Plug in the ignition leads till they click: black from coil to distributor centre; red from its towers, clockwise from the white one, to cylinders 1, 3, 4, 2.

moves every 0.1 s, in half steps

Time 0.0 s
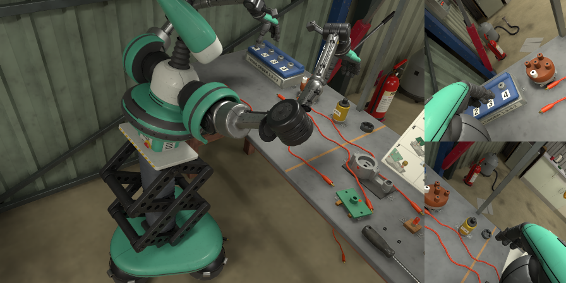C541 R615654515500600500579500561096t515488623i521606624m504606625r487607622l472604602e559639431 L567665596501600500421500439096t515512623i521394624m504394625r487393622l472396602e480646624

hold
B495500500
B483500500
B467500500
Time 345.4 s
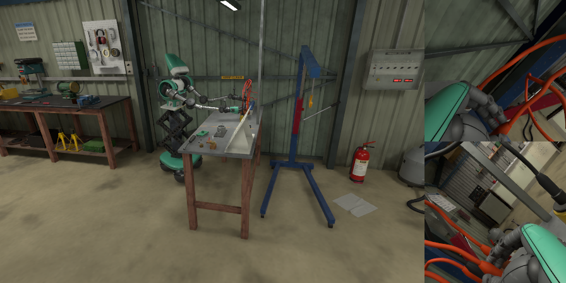C523 R574655838580504559559500420012t515530624i522557626m506556624r490543556l478542551e439639835 L603653922569524431429500429010t513472625i525446625m507446626r490457555l478458551e470656950

R480490490t501500499i499503500m500503500 L487486517t502500499i501497500m501497500e491510528
R457488475t501500499i499503500m500503500 L465480533t502500499i501497500m500497500e478526557
R430490472t501496500i500507500m500506500r500499501l500499501 L439478542t501503499i501493500m500493499r500501501l500501501e458540571
R412492478t500491501i501512500m500511501r500499502 L420482539t500508500i500488500m500486499r500501502l501503503e442548562
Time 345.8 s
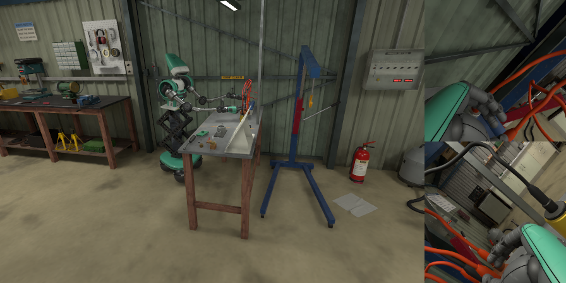C523 R567654835580504560560500420018t516529623i521561626m506561624r490543556l478541551e429650832 L597650928569524432430500429016t515473624i526442625m507442626r490457556l478458551e465661960

R401496490t499487501i502515500m500515501r500498506l500499504 L407486536t500512501i500484501m499483500r500501505l501503504e430548550
R399500504i502512500m500512501r500499504 L404492530t500511500i499485500m499485500r500501504l501501505e424546541
R409502513500500498500t499495500m500507500l501499506 L411494525t500505500i498491500r500501507l500500504e426536530
R424504516500500500500i501502500r500498503 L422498519r500501505l500500502e435528524
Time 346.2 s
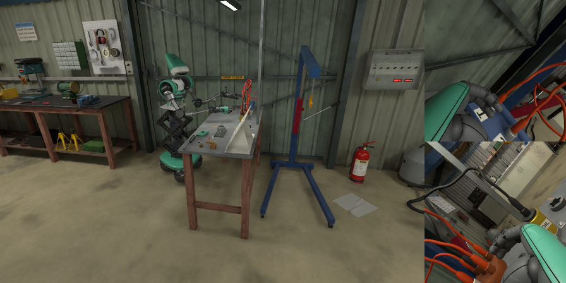C523 R546654834581504559559500419045t515516624i523577626m506577625r490541561l478540556e410667835 L577648935569524432430500429046t515485624i525424625m507424625r490459562l479461556e450670968

R438504518500500500500r500498503l501499504 L437498512t500499500r500501504l500500502e446520518
R452506515r500499503 L451502509r500500502e456514514
R473502509 L472500505l500500502e475508509
Rr500501501 L490500502e491502504
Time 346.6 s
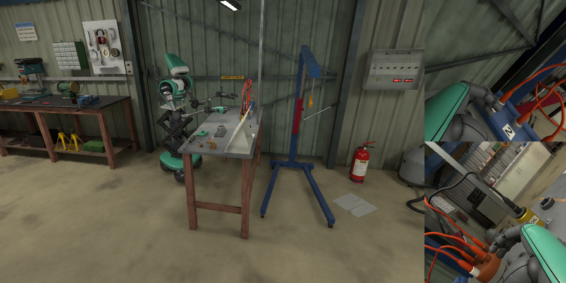C523 R536654837581504559559500419046t515516624i523577626m506577625r490539564l479539559e400672839 L567648937569523432430501429046t515484624i524423625m506423625r490460566l478461559e441674971

Rr500501501 L500500500500500500500e498500500
Rr500501501
hold
Rr500500501 Ll501500500
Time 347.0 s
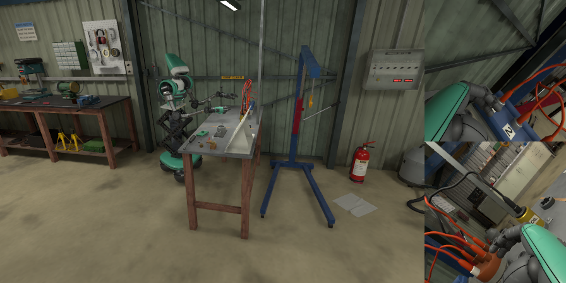C523 R536654837581504559559500419046t515516624i523577626m506577625r490540566l479539560e400671839 L567648937569523432430501429046t515484624i524423625m506423625r490460566l478461559e441674971

hold
hold
hold
hold
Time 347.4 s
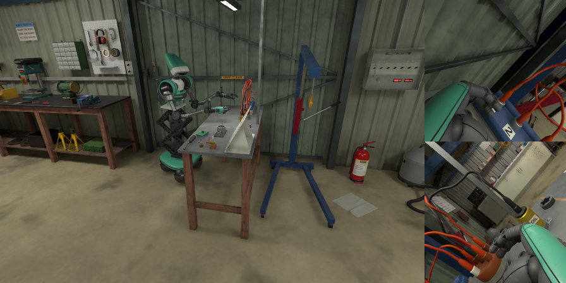C523 R536654837580504559559500419046t515516624i523577626m506577625r490540566l479539560e400671838 L567648937569523432430501429046t515484624i524423625m506423625r490460566l479461559e441674971

hold
hold
hold
hold
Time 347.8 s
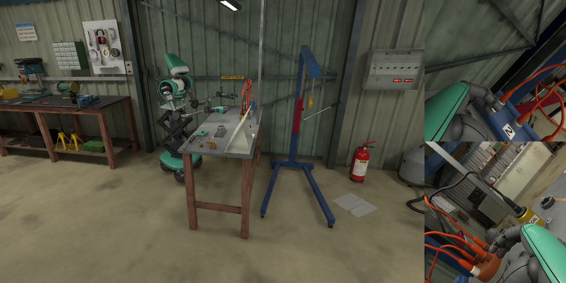C523 R536654837580504559559500419046t515516624i523577626m506577625r490540566l479539560e400671838 L567648937569523432430501429046t515484624i524423625m506423625r490460566l479461559e441674971

done
